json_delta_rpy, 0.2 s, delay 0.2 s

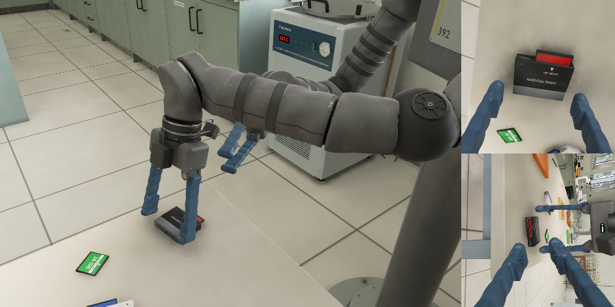R 592 18 68, 63 72 -27, 18 20 96, 30. L 729 132 31, 23 15 -96, -57 82 0, 90. Camera 726 647 492, -18 -82 -54, -98 22 -1

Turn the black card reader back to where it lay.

{"left": {"position": {"x": 0.0, "y": -0.2, "z": -0.5}}}
